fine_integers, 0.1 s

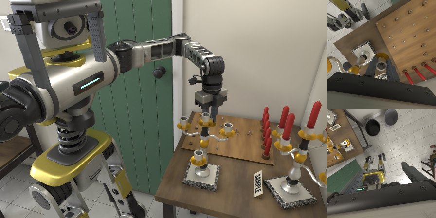R 285 -187 533, 0 0 -100, 0 -100 0, 110. L 378 289 180, 0 0 -100, 53 85 0, 26. Base. Camera 571 -433 648, -41 77 -50, 89 45 -3
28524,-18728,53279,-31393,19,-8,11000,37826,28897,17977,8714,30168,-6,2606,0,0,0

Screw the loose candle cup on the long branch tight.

28556,-18715,53256,-31398,18,0,11000,37823,28884,17778,8723,30182,-18,1982,-10,-3,0
